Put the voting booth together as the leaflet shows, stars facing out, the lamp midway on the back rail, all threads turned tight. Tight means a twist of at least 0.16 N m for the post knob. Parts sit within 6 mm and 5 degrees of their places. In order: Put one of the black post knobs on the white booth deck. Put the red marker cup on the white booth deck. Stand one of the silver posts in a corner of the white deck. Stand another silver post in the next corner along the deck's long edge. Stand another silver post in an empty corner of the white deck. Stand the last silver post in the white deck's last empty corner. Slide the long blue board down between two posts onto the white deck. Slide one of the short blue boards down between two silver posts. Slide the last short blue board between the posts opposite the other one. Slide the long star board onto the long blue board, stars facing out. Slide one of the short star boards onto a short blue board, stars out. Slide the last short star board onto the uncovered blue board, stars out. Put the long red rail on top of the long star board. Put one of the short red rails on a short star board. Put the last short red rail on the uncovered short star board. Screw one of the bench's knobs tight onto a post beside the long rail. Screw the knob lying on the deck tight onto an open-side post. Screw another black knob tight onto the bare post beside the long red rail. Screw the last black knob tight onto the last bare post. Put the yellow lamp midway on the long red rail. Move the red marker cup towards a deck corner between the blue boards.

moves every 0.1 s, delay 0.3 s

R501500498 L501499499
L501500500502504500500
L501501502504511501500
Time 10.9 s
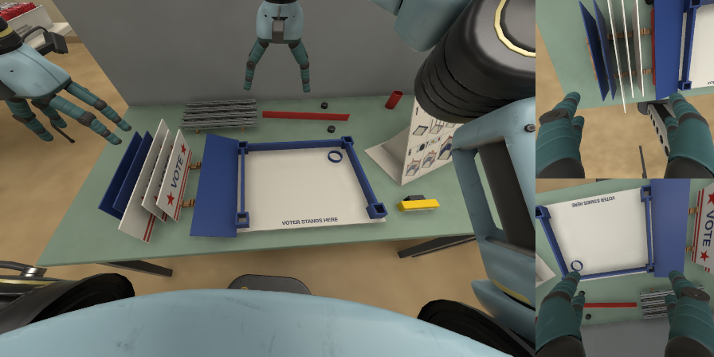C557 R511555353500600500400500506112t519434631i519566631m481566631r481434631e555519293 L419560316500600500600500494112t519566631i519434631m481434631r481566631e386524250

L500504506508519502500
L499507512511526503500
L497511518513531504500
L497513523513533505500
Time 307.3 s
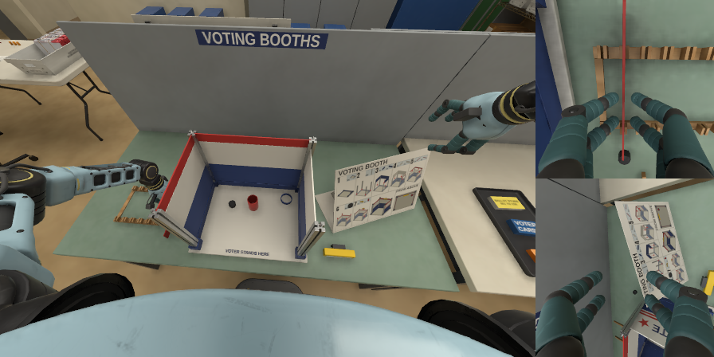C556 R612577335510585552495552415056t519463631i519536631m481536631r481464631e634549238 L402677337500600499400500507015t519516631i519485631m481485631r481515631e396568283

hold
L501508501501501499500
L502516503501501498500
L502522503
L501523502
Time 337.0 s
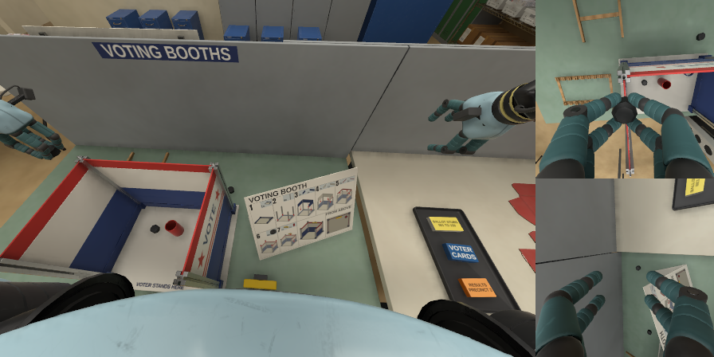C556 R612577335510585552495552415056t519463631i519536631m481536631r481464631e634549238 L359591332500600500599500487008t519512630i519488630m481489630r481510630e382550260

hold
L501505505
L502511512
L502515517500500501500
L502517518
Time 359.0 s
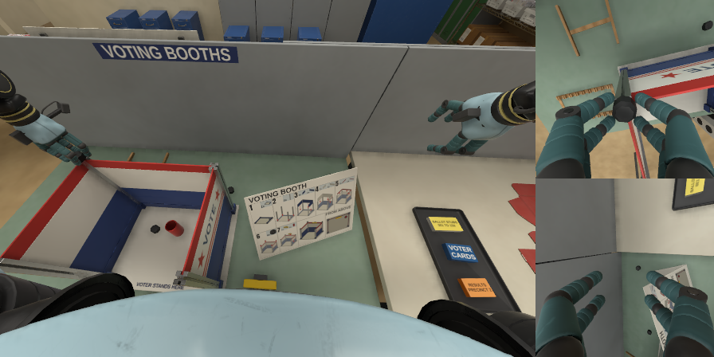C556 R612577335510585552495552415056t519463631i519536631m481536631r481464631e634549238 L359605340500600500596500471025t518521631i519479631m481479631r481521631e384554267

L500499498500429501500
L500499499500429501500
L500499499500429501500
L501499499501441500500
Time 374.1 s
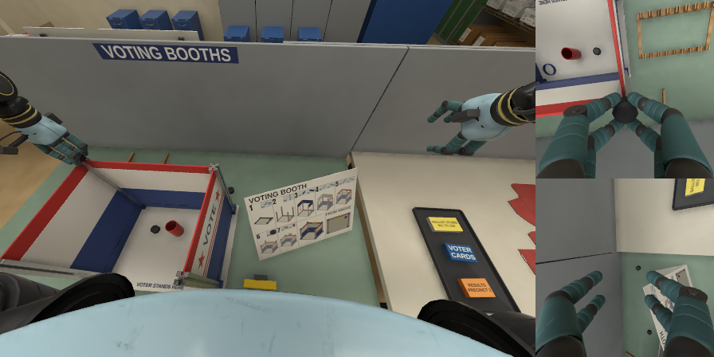C557 R612578335510585552495552415056t519463631i519536631m481536631r481464631e634550238 L360606340500600501402499519007t520511630i519488630m481492629r481510630e384554266

Li503518491m503509496r503487494
Li503518491m503509496r503487494
Li503518492m503510496r503487494
Li503518492m503510496r503487494
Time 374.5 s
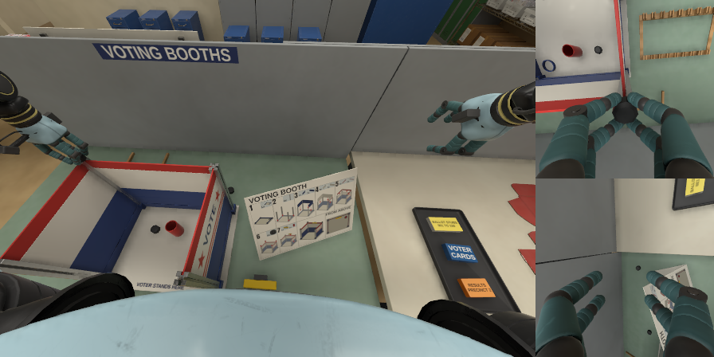C557 R612578335510585552495552415056t519463631i519536631m481536631r481464631e634550238 L360606340500600500401500514007t520511630i519488630m481492629r481510630e384554267

Li503518491m503510496r503487494
Li503518491m503510495r503487494
Li503518491m503510495r503487494
Li503518491m503510495r503487494
Li503518491m503510496r503487494
Li503518491m503510496r503487494
Li503518491m503509496r503487494
Li503518491m504510496r503487494
Li503518491m504510496r504487494
Li503518491m504510496r504487494
Lt499495498i502509496m502505498r502493497
Lt500499500i500499500m500500499r500499500
Lt500502500i500498500m500498500r500502500
L501498499t500504500i500496500m500496500r500504500
Lt499510500i500492500m500488501r500511500
Lt499512500i500490500m500485501r500513500
Lt498510501i500491500m500484501r500511501
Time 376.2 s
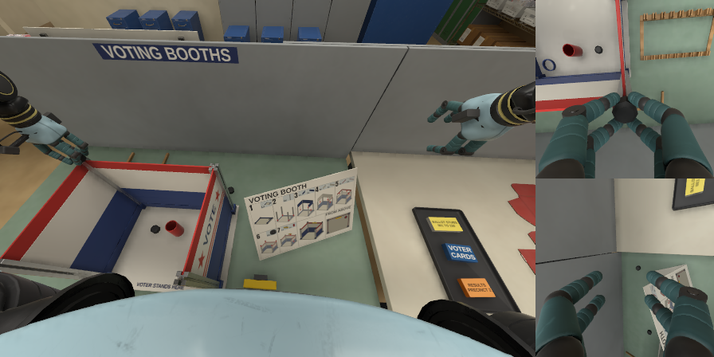C556 R612578335510585552495552415056t519463631i519536631m481536631r481464631e634550238 L360606340500600500401500514009t520512630i519486630m481491629r481511630e384554267

Lt499503501i500496500m500493501r500505501
L500492499i500500501m500499501r500501501
L500481499
L502468497500497500500m500502500
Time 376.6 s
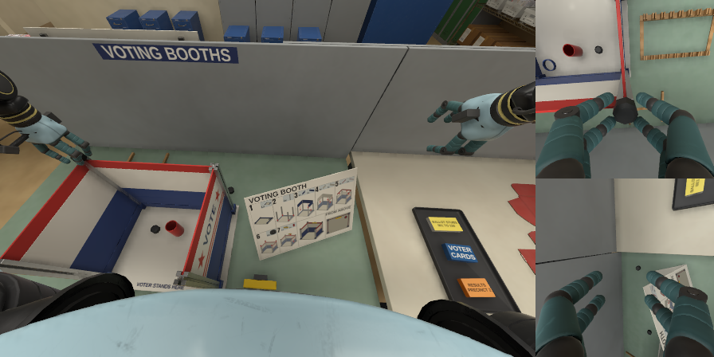C556 R612578335510585552495552415056t519463631i519536631m481536631r481464631e634550238 L360606340500600500401500514030t519523630i519477631m481478630r481522630e384554267

L504460495500492500500i500501500
L509463488501483500500
L516476479501474500500
L523495470502467499500
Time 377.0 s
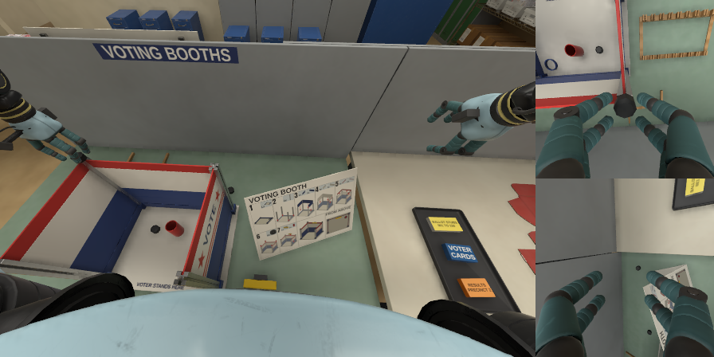C556 R612578335510585552495552415056t519463631i519536631m481536631r481464631e634550238 L360601340500600500401500513030t518523631i519476631m481476631r481523631e384553267

L528514464501464499500
L530529461501462498500
L530541461501462498500
L529549463501462497500
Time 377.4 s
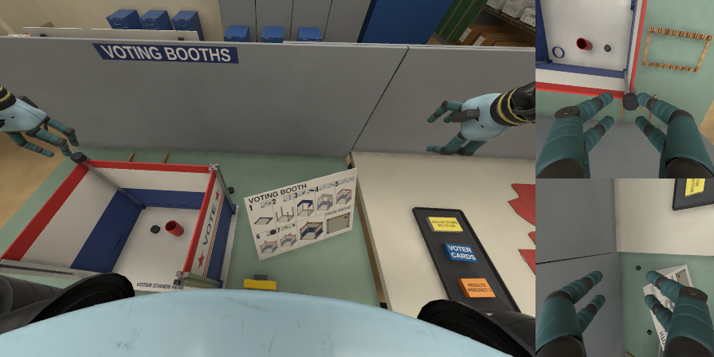C557 R612578335510585552495552415056t519463631i519536631m481536631r481464631e634550238 L363592336499600502400499494030t518523631i519477631m481477631r481523631e382552260

L528555466501462497500
L527559468501461497500
L524563471500461497500
L521566474500461497500
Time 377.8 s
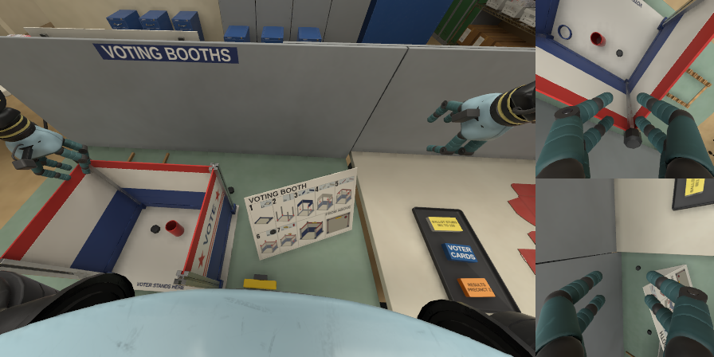C556 R612578336510585552495552415056t519463631i519536631m481536631r481464631e634550238 L373604324498600504413500450030t518523631i519477631m481477631r481523631e379550245

L519569478500462497500
L516571482500462498500
L513572485500462498500
L509573490499462499500
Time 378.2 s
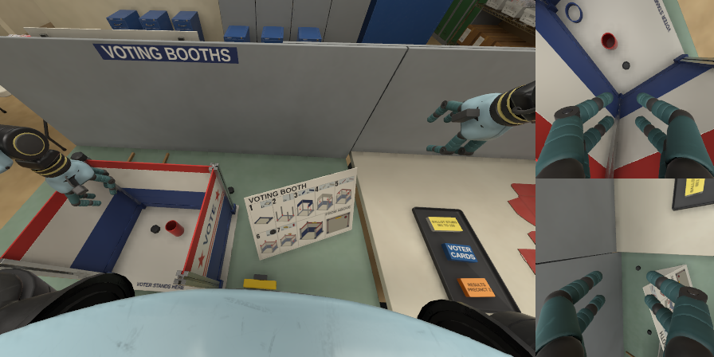C556 R612578336510585552495552415056t519463631i519536631m481536631r481464631e634550238 L381623315499600504442502418030t518523631i519477631m481477631r481523631e379548239

L506575494499462499500
L503573498499464499500
L500569501499467500500
L499560502499472500500
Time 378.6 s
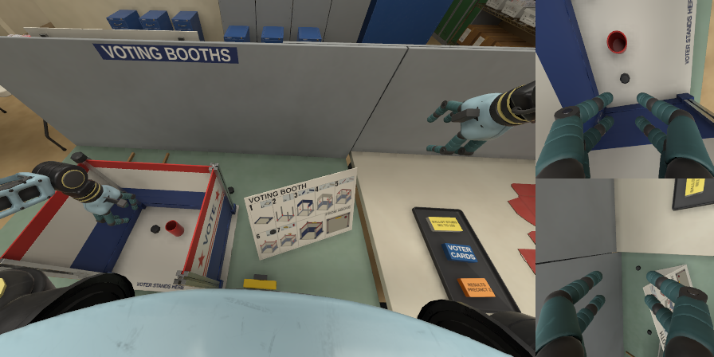C556 R612578336510585552495552415056t519463631i519536631m481536631r481464631e634550238 L385646310500600503481503402030t518523631i519477631m481477631r481523631e379551244

L498549502500478501500
L499534501500484501500
L499519500
hold
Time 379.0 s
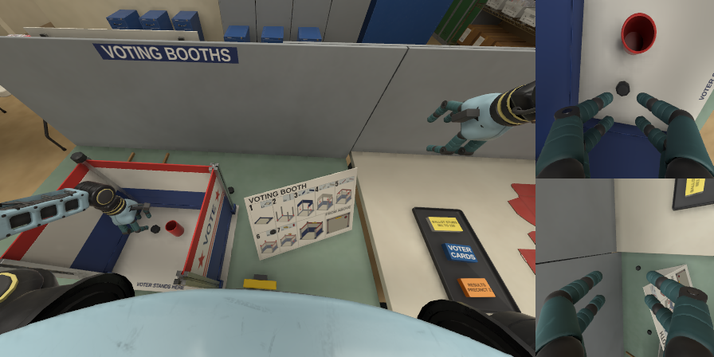C556 R612578336510585552495552415056t519463631i519536631m481536631r481464631e634550238 L386669310500600500519500402030t518523631i519477631m481477631r481523631e381561255

L500502499
hold
hold
hold
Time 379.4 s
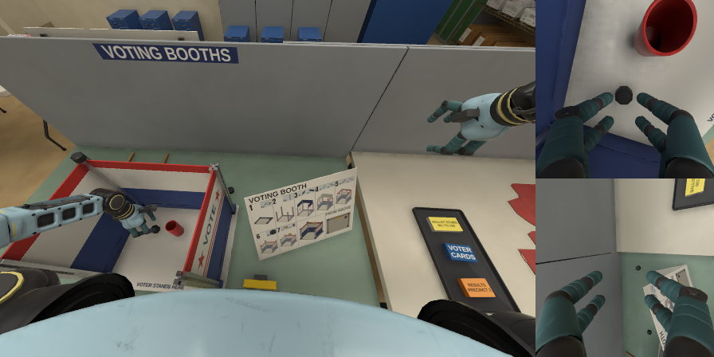C556 R612578335510585552495552415056t519463631i519536631m481536631r481464631e634550238 L385678311500600500533500405030t518523631i519477631m481477631r481523631e383566259

hold
L499500500
L499501500
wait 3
L501501499500495500500
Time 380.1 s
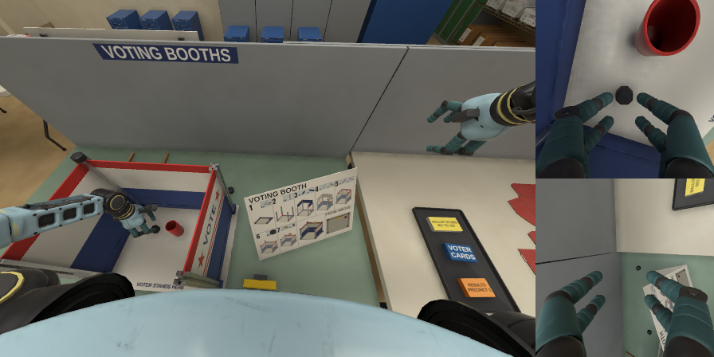C556 R612578335510585552495552415056t519463631i519536631m481536631r481464631e634550238 L385678311500600500533500405030t518523631i519477631m481477631r481523631e383566260

L501503499500490499500
L501505499500485499500
L501506499500483499500
L501506500500482500500e503502506
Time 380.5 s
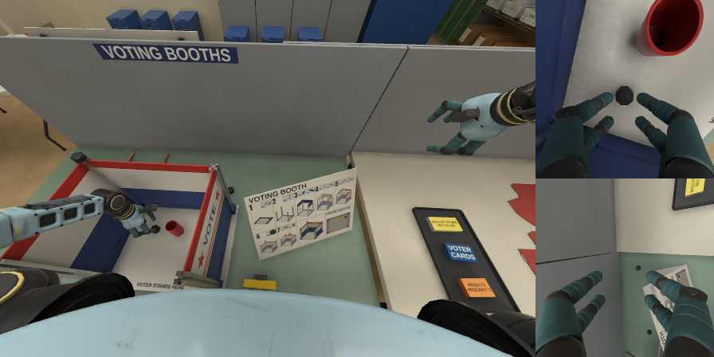C556 R612578335510585552495552415056t519463631i519536631m481536631r481464631e634550238 L385679311500600500535500406030t518523631i519477631m481477631r481523631e383566260

L501506500500482500500
L500505499501482500500
L500507498500483500500
L501513499500488500500
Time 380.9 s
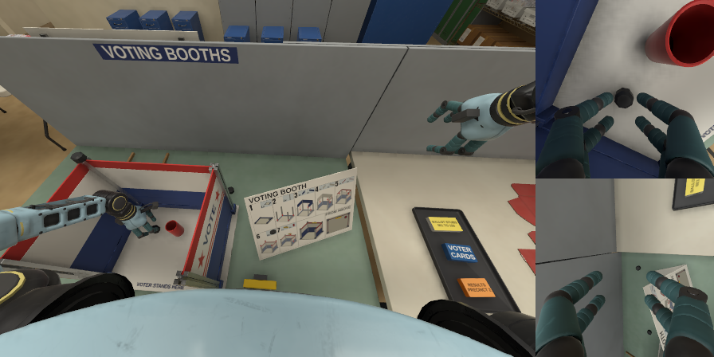C556 R612578336510585552495552415056t519463631i519536631m481536631r481464631e634550238 L386681311501600500552500414030t518523631i519477631m481477631r481523631e384568261

L501519499
L500520499
L500517500
L500511499
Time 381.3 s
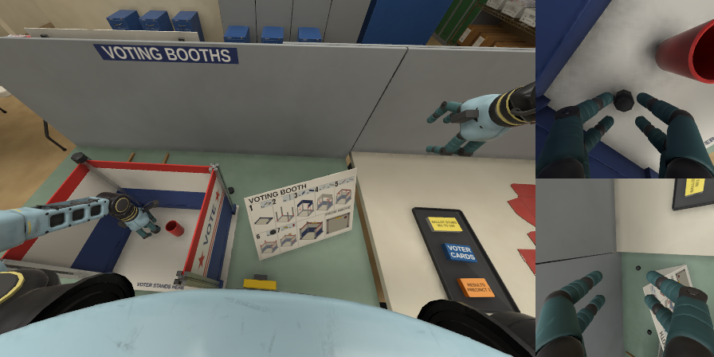C556 R612578335510585552495552415056t519463631i519536631m481536631r481464631e634550238 L385683311501600500565500424030t518523631i519477631m481477631r481523631e385569262

hold
hold
hold
hold
